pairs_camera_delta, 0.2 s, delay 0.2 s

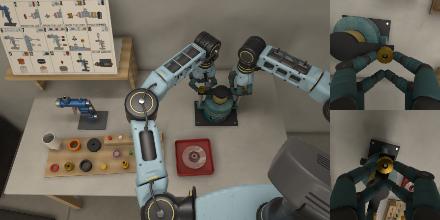R 283 -79 985, 5 49 87, 23 84 -49, 23, tips 19 -19 130, 19 20 131, -19 6 127, -19 -4 126. L 145 -100 1003, 4 49 87, -100 8 1, 22, tips 19 19 130, 19 -19 130, -19 -6 126, -19 5 126. Base. Camera 1032, -4 -49 -87

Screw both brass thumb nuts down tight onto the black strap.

R: position x=+1 y=-6 z=+3 rotation rx=+0.9 ry=+10.8 rz=+19.2 grip=-16 thumb thumb_x=+0 thumb_y=+27 thumb_z=-13 index index_x=+0 index_y=-41 index_z=-25 middle middle_x=+0 middle_y=-27 middle_z=-19 ring ring_x=+0 ring_y=+27 ring_z=-19 | L: position x=+8 y=+1 z=-1 rotation rx=+1.0 ry=+11.8 rz=+20.9 grip=-16 thumb thumb_x=+0 thumb_y=-27 thumb_z=-13 index index_x=+0 index_y=+40 index_z=-24 middle middle_x=+0 middle_y=+24 middle_z=-16 ring ring_x=+0 ring_y=-24 ring_z=-17 | base forward=+0 left=+0 turn_left=+0.0
